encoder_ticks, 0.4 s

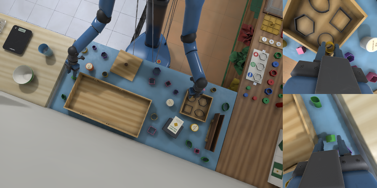R joints 29 21 61 9 -46 -14, 622 -485 74, 57 -19 -80, -32 -95 0, 45. L joints 31 15 77 2 -78 -8, 521 468 81, 24 9 -97, 39 -92 1, 29. Torso joints 845. Base. Camera 804 140 1371, -14 -4 -99, -29 96 0
2375,2285,2746,2146,1523,1886,45,2400,2224,2926,2076,1160,1957,29,845,0,0,2048

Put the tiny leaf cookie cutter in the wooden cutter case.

2375,2285,2746,2146,1523,1886,45,2412,2238,2901,2065,1173,1977,1,845,0,0,2048
